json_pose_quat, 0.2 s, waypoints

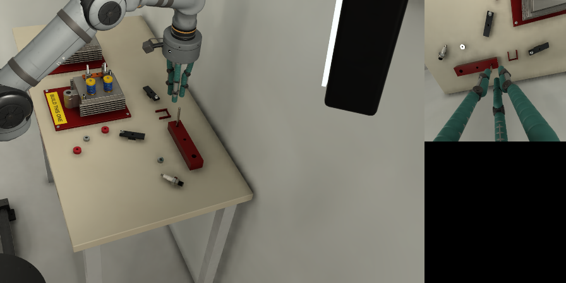R 665 67 998, 0 0 -100, -49 87 1, 23. Base. Camera 224 -830 1808, 40 59 -70, 89 -42 15
{"arm": {"position": [0.665, 0.067, 0.998], "rotation": [0.001, 0.255, -0.967, -0.003], "gripper": 0.023}, "base": [0.000, 0.000, 0.000]}

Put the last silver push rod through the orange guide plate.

{"arm": {"position": [0.675, 0.053, 0.982], "rotation": [-0.002, 0.255, -0.967, 0.000]}}
